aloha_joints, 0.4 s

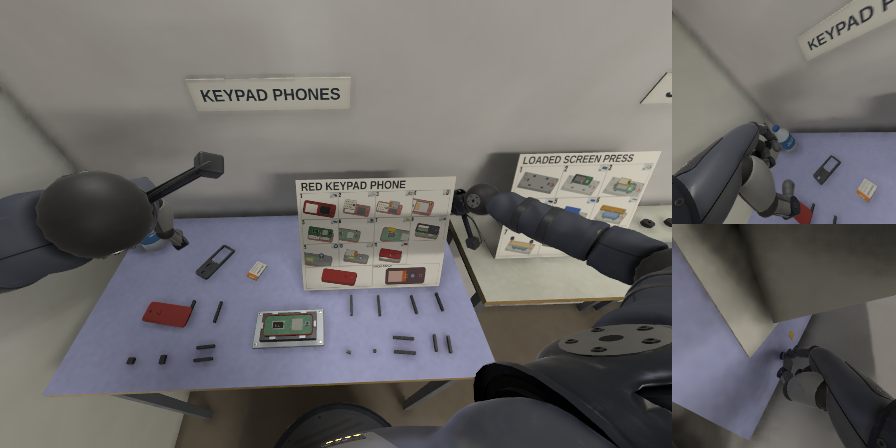R joints 23 70 -41 90 88 -29 -85, 562 -443 31, 58 -32 -75, 33 93 -15, 0, tips 33 78 94, 28 111 121, 5 40 64, -10 38 59, -22 37 54. L joints 85 39 -74 134 44 -115 102, 479 141 284, 25 0 -97, -89 -39 -23, 28, tips 16 -17 107, 16 -77 108, 6 -44 74, -10 -40 66, -22 -39 59. Torso joints 699. Base. Head -19 49. Camera 123 -25 609, 62 -21 -75, -32 -95 0
[1.478, 0.682, -1.290, 2.335, 0.771, -2.001, 1.781, 0.29, 0.016, -0.017, 0.107, 0.016, -0.077, 0.108, 0.006, -0.044, 0.074, -0.010, -0.040, 0.066, -0.022, -0.039, 0.059, 0.408, 1.224, -0.722, 1.571, 1.534, -0.505, -1.490, 0.00, 0.033, 0.078, 0.094, 0.028, 0.111, 0.121, 0.005, 0.040, 0.064, -0.010, 0.038, 0.059, -0.022, 0.037, 0.054, 0.699, 0.000, 0.000, 0.000, -0.330, 0.851]

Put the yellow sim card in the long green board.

[1.479, 0.681, -1.290, 2.334, 0.771, -2.001, 1.781, 0.29, 0.016, -0.017, 0.107, 0.016, -0.076, 0.108, 0.006, -0.044, 0.074, -0.010, -0.040, 0.066, -0.022, -0.039, 0.059, 0.418, 1.260, -0.713, 1.542, 1.625, -0.621, -1.589, 0.00, 0.033, 0.078, 0.094, 0.029, 0.110, 0.122, 0.005, 0.040, 0.065, -0.010, 0.038, 0.058, -0.022, 0.037, 0.054, 0.699, 0.000, 0.000, 0.000, -0.328, 0.850]
